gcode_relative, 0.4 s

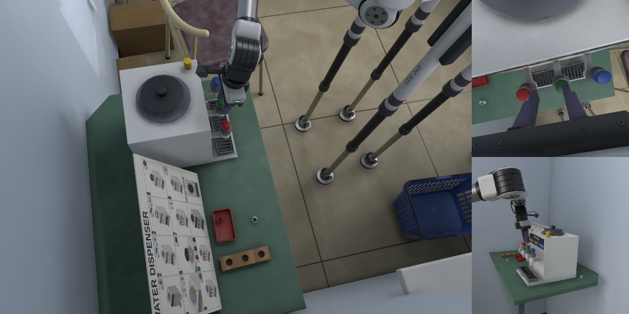R 710 83 225, 20 -3 -98, -10 -99 1, 40. Base. Camera 868 558 1121, -15 -32 -94, -95 30 5

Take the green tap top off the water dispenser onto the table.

G91 G1 X-2.1 Y-15.5 Z0.6 A0.1 B-0.1 C0.1 S39.6
